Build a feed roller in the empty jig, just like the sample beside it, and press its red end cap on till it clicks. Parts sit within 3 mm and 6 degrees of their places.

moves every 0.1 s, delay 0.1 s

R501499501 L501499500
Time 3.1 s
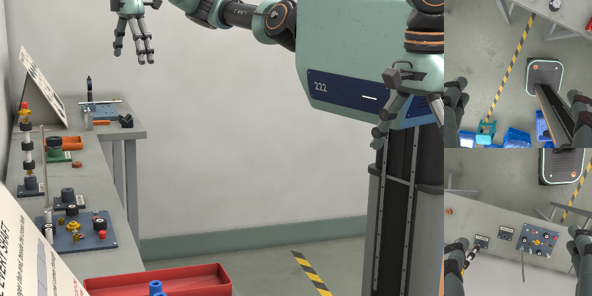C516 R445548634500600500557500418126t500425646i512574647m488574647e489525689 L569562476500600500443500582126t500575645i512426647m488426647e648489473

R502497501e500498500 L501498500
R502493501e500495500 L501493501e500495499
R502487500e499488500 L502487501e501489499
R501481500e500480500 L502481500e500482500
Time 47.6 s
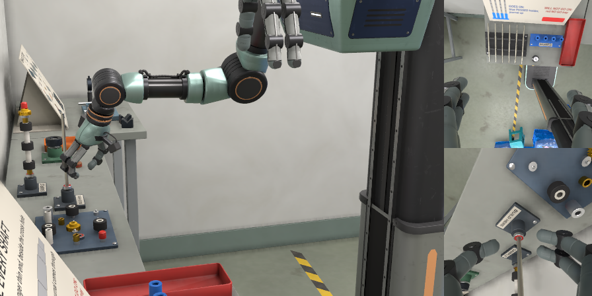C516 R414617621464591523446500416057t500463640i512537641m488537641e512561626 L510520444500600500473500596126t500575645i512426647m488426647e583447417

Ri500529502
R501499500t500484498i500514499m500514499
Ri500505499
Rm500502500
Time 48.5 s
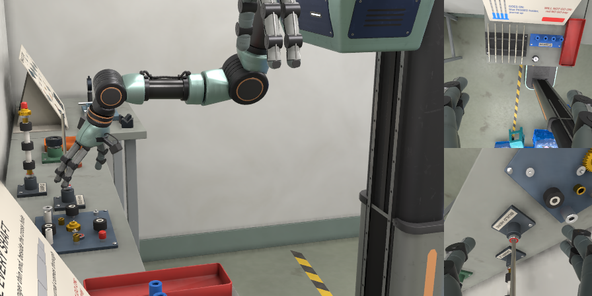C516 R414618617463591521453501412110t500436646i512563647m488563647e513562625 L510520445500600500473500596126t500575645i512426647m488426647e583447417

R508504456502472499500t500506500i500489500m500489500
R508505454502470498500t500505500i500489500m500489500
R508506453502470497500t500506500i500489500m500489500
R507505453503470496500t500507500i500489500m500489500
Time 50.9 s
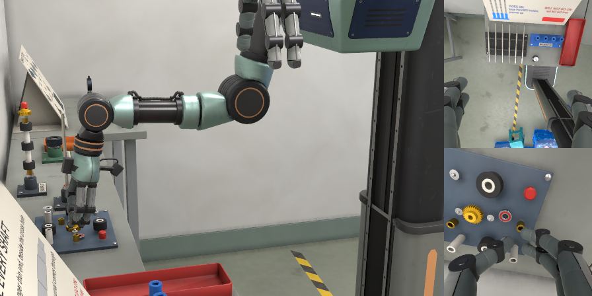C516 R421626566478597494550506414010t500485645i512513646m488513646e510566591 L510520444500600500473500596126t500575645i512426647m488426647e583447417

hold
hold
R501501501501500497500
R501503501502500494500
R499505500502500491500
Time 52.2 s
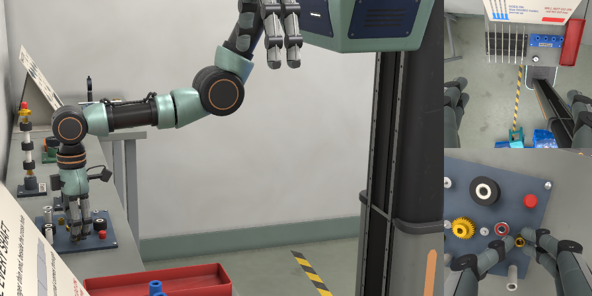C516 R421634566500600500551500414007t500487645i512511647m488512647e497561587 L510520444500600500473500596126t500575645i512426647m488426647e583447416

Rt500499500i500495500m500499500
Rt500502499i500498499m500498499
Rt500505498i500497498m500496498
R501498501t500506497
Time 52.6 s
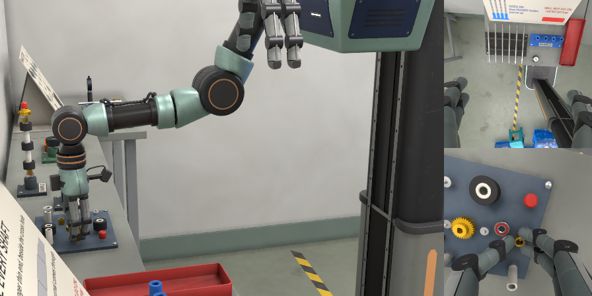C516 R421634566500600500551500414005t500488646i512509647m488510647e497561587 L510520444500600500473500596126t500575645i512426647m488426647e583447416

R501491502t500505498i500498499m500497499
R500482504500500501500
R498473512499501505500t500503499
R496468521498503510500
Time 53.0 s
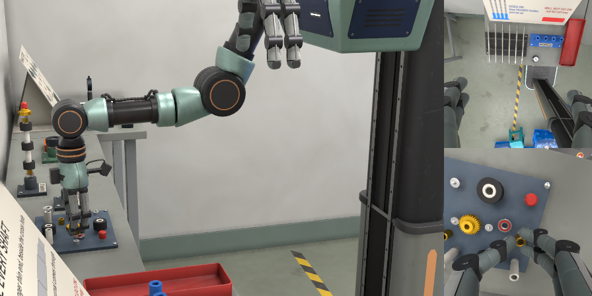C516 R421629567499600500550500414003t500489645i512509646m488510647e498561588 L510520444500600500473500596126t500575645i512426647m488426647e583447416

R494462529498504514500
R494459532498503515500
R492457535497503516500i500497499
R491459535497504515500
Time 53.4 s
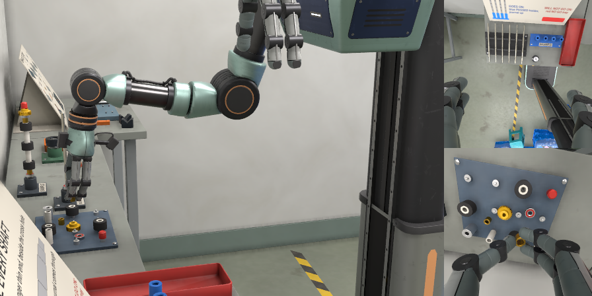C516 R418613578479598498546507411003t500489645i512509646m488510647e506565599 L510520444500600500473500596126t500575645i512426647m488426647e583447416

R490460537499504509500
R489462539500504501500
R487463541501504496500
R487465541501504494500
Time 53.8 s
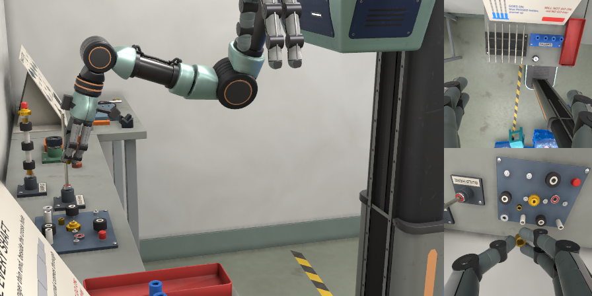C516 R413597594470595498540510409003t500489645i512509646m488510647e506562617 L510520444500600500473500596126t500575645i512426647m488426647e583447417

R487466542501504493500
R488465543501504493500
R488467543502504493500
R488470542501504492500
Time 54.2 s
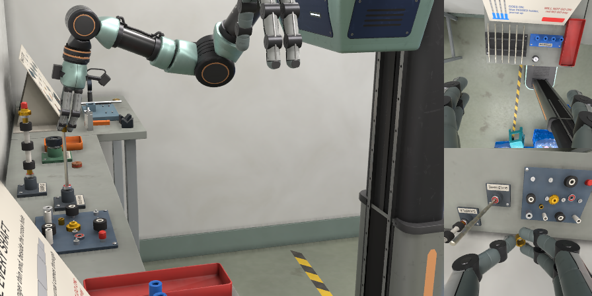C516 R408583611479598501535508407003t500489645i512509646m488510647e495552631 L510520444500600500473500596126t500575645i512426647m488426647e583447416

R488481537500503489500
R489491532499503486500
R492499523499502488500
R496501515500501492500
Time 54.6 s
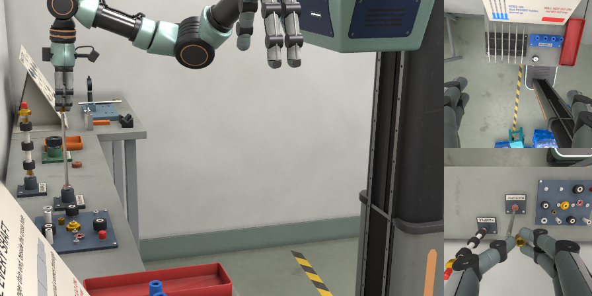C516 R404577626495600500532502405003t500489645i512509646m488510647e484542635 L510520445500600500473500596126t500575645i512426647m488426647e583447416

R499501508
hold
hold
hold
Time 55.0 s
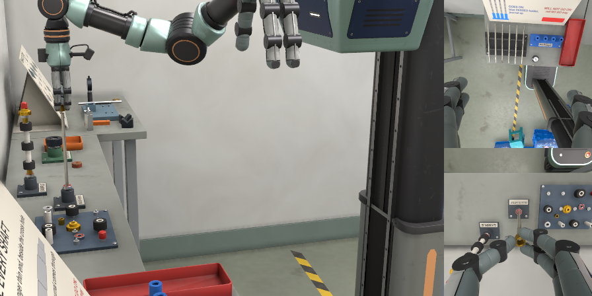C516 R403577629500600500531500405003t500489645i512509646m488510647e480539633 L510520445500600500473500596126t500575645i512426647m488426647e583447416

hold
hold
R501499499
hold
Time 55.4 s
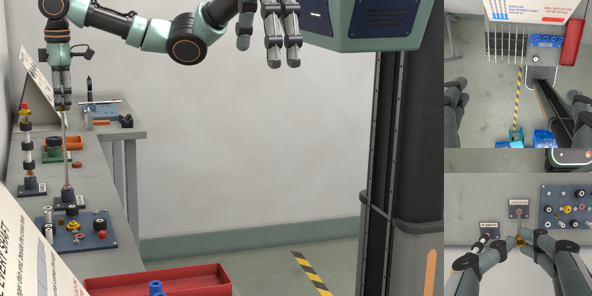C516 R403577629500600501531501405003t500489645i512509646m488510647e480539633 L510520445500600500473500596126t500575645i512426647m488426647e583447416

R502499499
hold
hold
hold
R501500501
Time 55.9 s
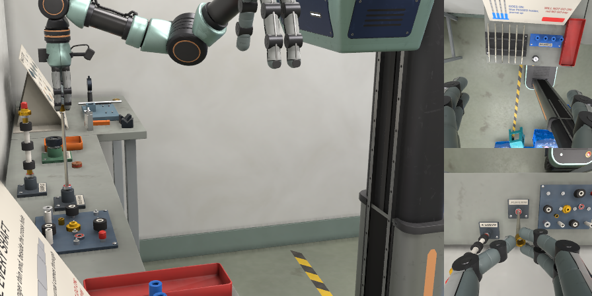C516 R403577628500600501531501405003t500489645i512509646m488510647e480539633 L510520445500600500473500596126t500575645i512426647m488426647e583447416

R500501501
R500502502
R501503501
R502504501
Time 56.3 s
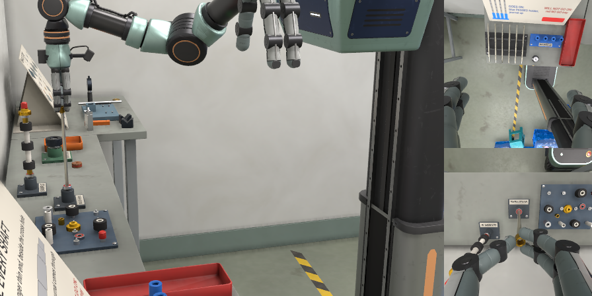C516 R402578629500600501531501405003t500489645i512509646m488510647e480539633 L510520445500600500473500596126t500575645i512426647m488426647e583447416

R502504500
R501503500
hold
hold
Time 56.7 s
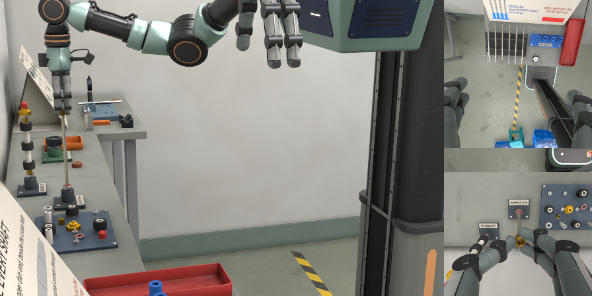C516 R403580629500600501531501405003t500489645i512509646m488510647e480540633 L510520445500600500473500596126t500575645i512426647m488426647e583447416

hold
hold
hold
R502498501
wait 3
R502506500499500501500
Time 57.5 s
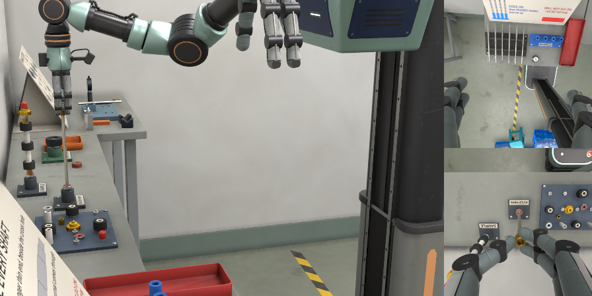C516 R403580629500600501531501405003t500489645i512509646m488510647e480540633 L510520445500600500473500596126t500575645i512426647m488426647e583447416

R502514499498500503500
R502518500497500508500
R503518501496500513500
R505519502495500517500
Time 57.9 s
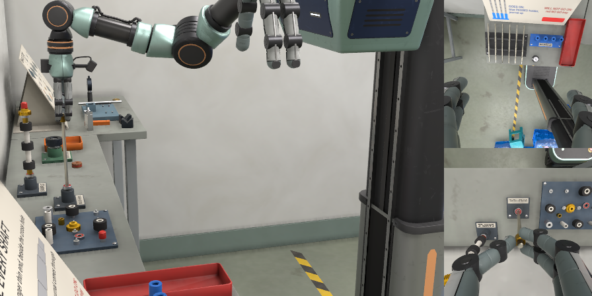C516 R403585628495600498531500405003t500489645i512509646m488510647e484542635 L510520444500600500473500596126t500575645i512426647m488426647e583447416

R505521502493500518500
R505521501493500518500
R504521500494500517500
R503526500495500512500
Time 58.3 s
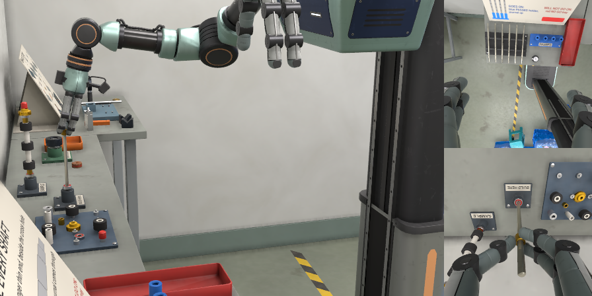C516 R404593629471595491531500405003t500489645i512509646m488510647e499543647 L510520445500600500473500596126t500575645i512426647m488426647e583447416

R502531500497500507500
R501536500
R501538500
R501538499
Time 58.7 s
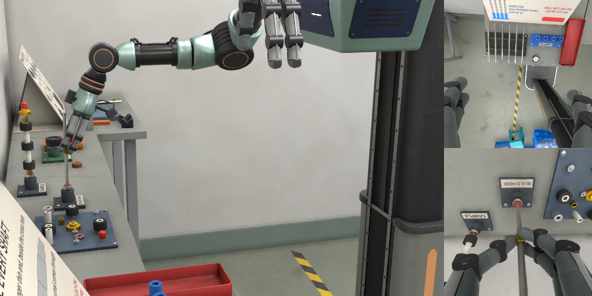C516 R404606629460591487531500405004t500489645i512509646m488510647e506546648 L510520445500600500473500596126t500575645i512426647m488426647e583447417

R501536499
R502530500
R502522500t500503499i500499500m500498499
R502512500t500501500m500499500
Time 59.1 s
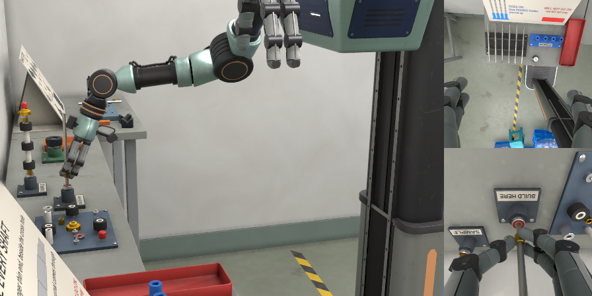C516 R404621629460591487531500405004t500489645i512509646m488510647e505551640 L510520445500600500473500596126t500575645i512426647m488426647e583447417

Rt500499500i500501500m500501500
R502500500t500498500i500503500m500503500
Rt500497500i500504500m500504500
Rt500496499i500505500m500505499
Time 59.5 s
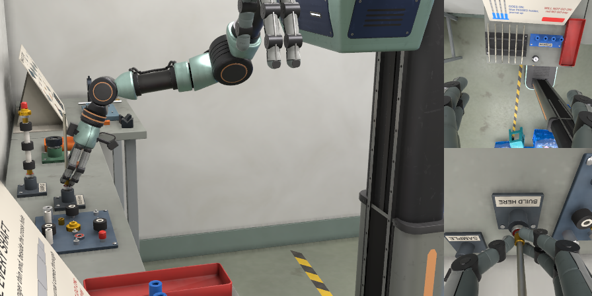C516 R404624629460591487531500405007t500487646i512510646m488511647e505552638 L510520445500600500473500596126t500575645i512426647m488426647e583447417

R501499500t500494499i500507500m500506499
Rt500496500m500505500
Rm500503500
R502499500
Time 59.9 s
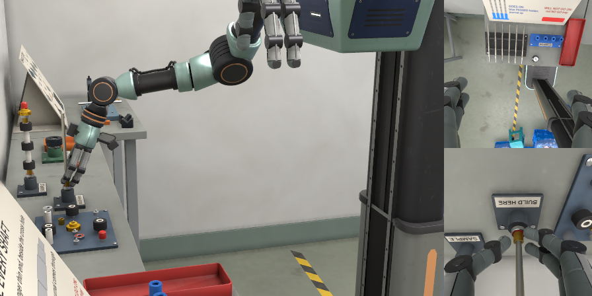C516 R404624629460591487531500405018t500481645i512516646m488517646e505552638 L510520445500600500473500596126t500575645i512426647m488426647e583447417

R510497503
R519495505500501500500t500495500i500505500m500505500
R522494495500505501500t500494500i500506500m500506500
R519495481500509501500
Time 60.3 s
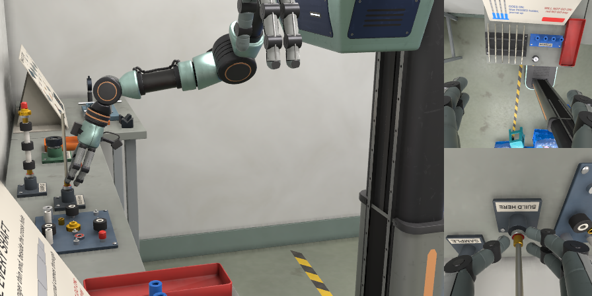C516 R407624630460591487531500405021t500480645i512519646m488519646e508552642 L510520444500600500473500596126t500575645i512426647m488426647e583447417

R511498466500514500500
R504500457500516498500
R499502454500516497500
R499505458500514497500
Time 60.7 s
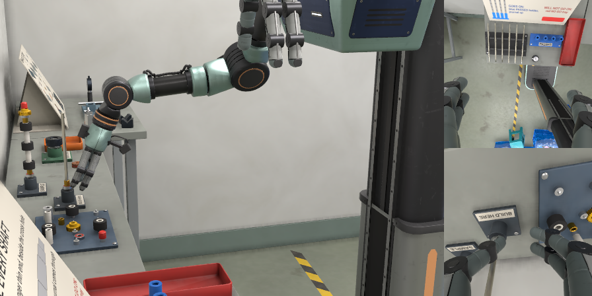C516 R412623618459591494514500401032t500475645i512524646m488524646e514557635 L510520445500600500473500596126t500575645i512426647m488426647e583446417

R500507467
R502507478
R502505490500500500500
hold
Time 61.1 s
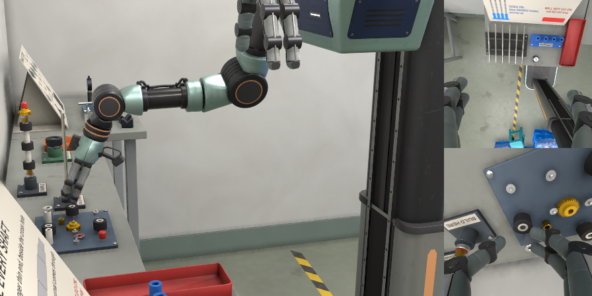C516 R412626604461592500501500400032t500475645i512524646m488524646e512563621 L510520444500600500473500596126t500575645i512426647m488426647e583447417

hold
hold
hold
R501499500
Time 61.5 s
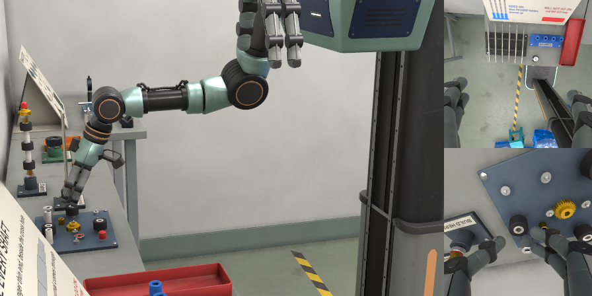C516 R412626603461592500501500400032t500475645i512524646m488524646e512563620 L510520444500600500473500596126t500575645i512426647m488426647e583447417

R502503500
R502510501500501500500
R501515501
R501516501
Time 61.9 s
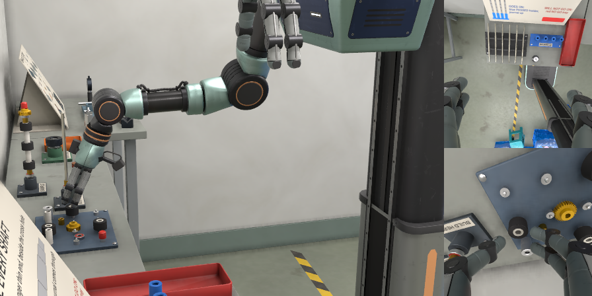C516 R412628603461592500501500400032t500475645i512524646m488524646e512564619 L510520444500600500473500596126t500575645i512426647m488426647e583447417

R501512501t500505500i500495500m500495500
R501506501
R501502501
Rt500505500i500495500m500495500
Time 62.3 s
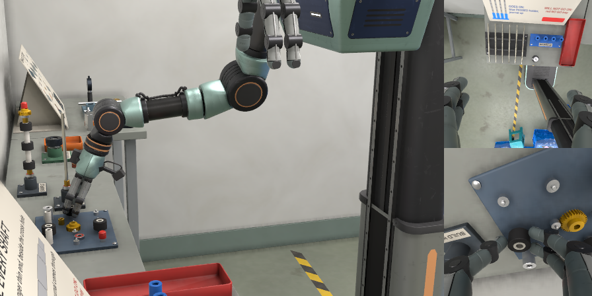C516 R412634603461592500500500400026t500478645i512521646m488521647e512564618 L510520444500600500473500596126t500575645i512426647m488426647e583447417

Rt500501500i500499500m500499500
Rt500504499i500497499m500497499
Rt500507497i500495498m500494498
Rt500509497i500494498
Rt500509497i500493498m500493498
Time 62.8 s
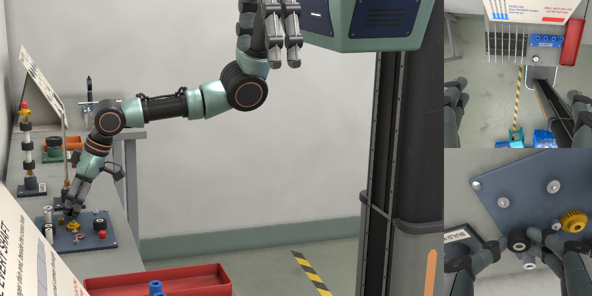C516 R412634603461592500500500400022t500480645i512519646m488520647e512564618 L510520444500600500473500596126t500575645i512426647m488426647e583447417

R500500501
hold
Rm500493498
hold
hold
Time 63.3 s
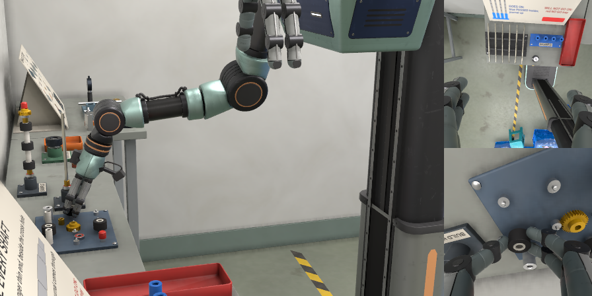C516 R412634603461592500500500400022t500480645i512519646m488519647e512564618 L510520444500600500473500596126t500575645i512426647m488426647e583447417

R501492501t500507498i500495499m500494499
R500482502t500506498m500495499
R499472503500501500500t500505499i500496499
R499465506500503499500
